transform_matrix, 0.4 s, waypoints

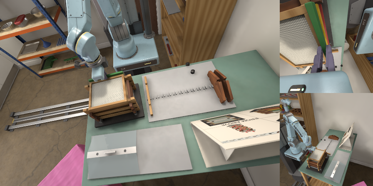R 408 -78 186, 0 1 -100, -100 -6 0, 9. Base. Camera 821 139 650, -51 -11 -86, 11 98 -19
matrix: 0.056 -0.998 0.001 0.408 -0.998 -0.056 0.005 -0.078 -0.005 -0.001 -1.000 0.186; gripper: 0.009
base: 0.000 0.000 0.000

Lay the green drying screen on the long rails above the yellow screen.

matrix: 0.056 -0.998 0.002 0.409 -0.998 -0.056 0.005 -0.078 -0.005 -0.002 -1.000 0.184; gripper: 0.000
